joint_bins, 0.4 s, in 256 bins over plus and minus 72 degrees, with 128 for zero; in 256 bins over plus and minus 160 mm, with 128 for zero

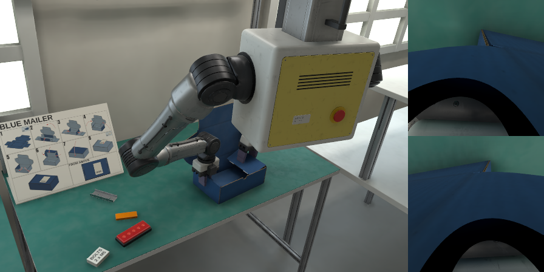R joints 60 32 -109 94 68 -49 52, 408 -111 880, -7 22 -97, 29 -93 -24, 55. L joints 27 29 -74 101 34 -81 85, 339 104 853, 0 0 -100, 30 -95 0, 9. Torso joints 541. Base. Camera -767 589 1733, 80 -34 -49, -35 -93 7

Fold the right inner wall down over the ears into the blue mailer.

130 116 119 125 110 108 150 121 128 128 128 128 128 128 128 0 128 128 128 128
